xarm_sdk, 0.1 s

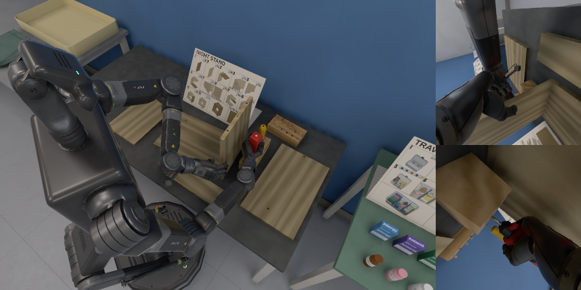R 609 -14 141, 98 17 -4, -17 98 -8, 0, tips 16 37 119, 22 57 121, 4 45 118, -12 52 120, -31 65 110. L 371 -33 168, 77 37 -52, -35 92 14, 34, tips 15 -22 124, 21 -72 126, 4 -71 125, -13 -72 121, -27 -74 109. Base. Camera 122 -471 1050, 28 49 -83, 87 -50 0
right.set_servo_cartesian([609.4, -14.3, 141.1, -116.2, 84.9, -106.2])
right.set_gripper_position(0)
right.move_thumb(16.3, 36.8, 119.1)
right.move_index(22.5, 57.0, 121.3)
right.move_middle(3.5, 45.3, 118.4)
right.move_ring(-12.1, 52.2, 120.2)
right.move_little(-30.8, 65.5, 109.8)
left.set_servo_cartesian([371.0, -33.1, 168.1, 165.0, 57.2, -171.8])
left.set_gripper_position(302)
left.move_thumb(15.0, -22.5, 124.3)
left.move_index(21.1, -71.7, 125.6)
left.move_middle(4.1, -71.5, 125.3)
left.move_ring(-13.1, -71.8, 121.3)
left.move_little(-27.5, -73.8, 109.2)
base.move(0.0, 0.0, 0.0)

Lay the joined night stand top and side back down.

right.set_servo_cartesian([609.7, -14.5, 141.4, -117.5, 84.8, -107.6])
right.set_gripper_position(348)
right.move_thumb(14.3, 13.8, 124.1)
right.move_index(22.5, 82.0, 125.3)
right.move_middle(1.5, 72.3, 124.4)
right.move_ring(-13.1, 75.2, 122.2)
right.move_little(-28.8, 79.4, 108.8)
left.set_servo_cartesian([370.8, -33.1, 168.3, 165.0, 57.2, -171.8])
left.set_gripper_position(301)
left.move_thumb(14.9, -22.6, 124.3)
left.move_index(21.0, -71.6, 125.6)
left.move_middle(3.6, -71.6, 125.5)
left.move_ring(-13.1, -71.9, 121.2)
left.move_little(-27.3, -73.4, 109.2)
base.move(0.1, 0.0, 0.0)
